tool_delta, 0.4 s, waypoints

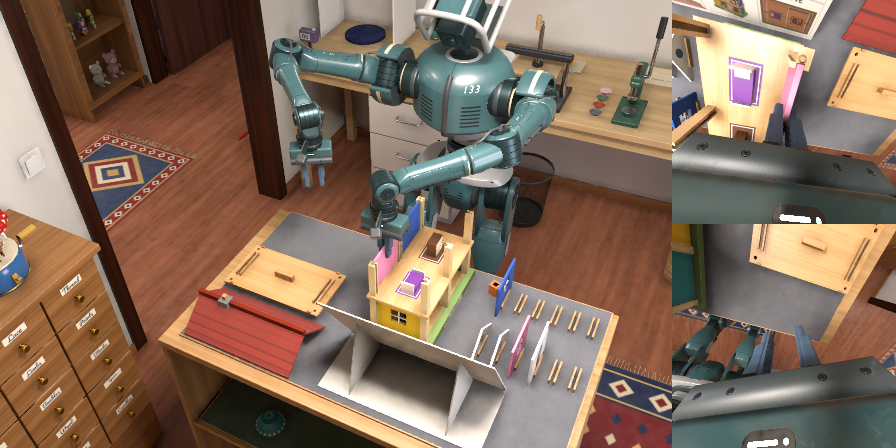R -134 1133 1515, 0 100 0, -100 0 0, 30. L 48 1184 1272, 0 100 0, -87 0 50, 5. Base. Camera 1419, -4 65 76, 100 6 0

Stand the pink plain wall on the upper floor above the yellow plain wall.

L500500506500500500495 B500500500
